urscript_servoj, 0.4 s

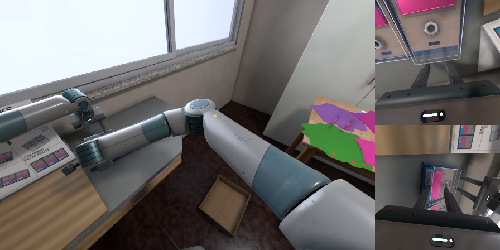R joints 84 -13 -99 92 -142 76 -3, 589 300 48, 63 32 -71, 63 32 70, 43. L joints 84 46 -89 85 -113 79 68, 752 382 33, 30 15 -94, -45 89 0, 49. Torso joints 579. Base. Head -9 40. Camera 139 -11 553, 75 -12 -65, -16 -99 0
servoj([1.4602, -0.2215, -1.7341, 1.5977, -2.4783, 1.3330, -0.0469]) # right
rq_move(170) # right
servoj([1.4650, 0.8092, -1.5448, 1.4906, -1.9654, 1.3740, 1.1934]) # left
rq_move(157) # left
set_torso([0.579])
set_base([0.000, 0.000, 0.0000])
set_head([-0.1608, 0.7057])

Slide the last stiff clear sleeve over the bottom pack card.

servoj([1.4625, -0.2069, -1.7358, 1.6679, -2.4874, 1.3750, -0.0104]) # right
servoj([1.4618, 0.8066, -1.5453, 1.4827, -1.9664, 1.3694, 1.1893]) # left
set_base([0.000, 0.000, 0.0004])
